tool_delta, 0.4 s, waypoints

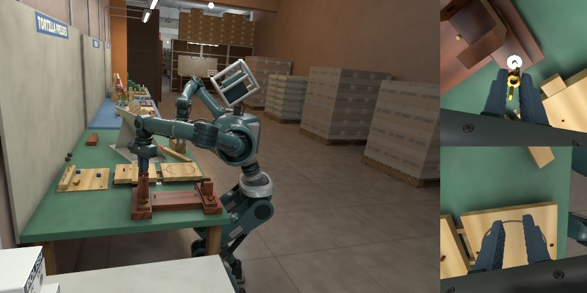R -176 434 1467, 0 100 0, 93 0 37, 23. L -285 466 1104, -1 100 0, -84 -1 54, 15. Base. Camera 1387, 2 29 96, 100 -8 0

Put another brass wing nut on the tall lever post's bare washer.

R500500500 L500500514500500499495 B500500500
